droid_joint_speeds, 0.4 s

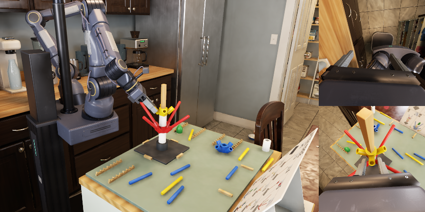R joints 84 -22 -17 136 58 43 70, 133 -498 211, 55 -39 -74, -58 -81 0, 34. L joints -33 -18 -7 99 -21 107 22, 250 251 407, 0 0 -100, 0 -100 0, 110. Torso joints 586. Base. Camera -527 -1265 580, 63 70 -33, 75 -66 2

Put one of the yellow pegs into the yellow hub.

[0.28, -0.28, 0.09, -0.17, -0.50, 0.44, 0.40, 0.69, 0.00, 0.00, 0.00, 0.00, 0.00, 0.00, 0.00, 0.00, 0.000, 0.000, 0.000, 0.000]
